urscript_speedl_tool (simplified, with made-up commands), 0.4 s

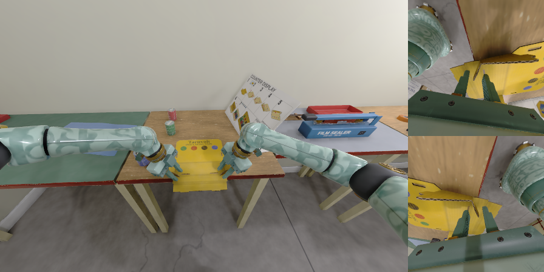R 78 466 335, -40 91 -2, 45 18 -88, 30. L -109 467 325, 41 91 1, 36 -17 92, 30. Base. Camera 1362, 0 64 77, 100 0 0

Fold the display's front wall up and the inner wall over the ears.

right: speedl(in_tool([-0.018, 0.042, -0.047, 0.07, 0.49, -0.60]), a=5)
right: rq_move(110)
left: speedl(in_tool([0.007, 0.026, -0.074, 0.21, 0.13, 0.47]), a=5)
left: rq_move(110)
set_base([0.000, 0.000, 0.000])
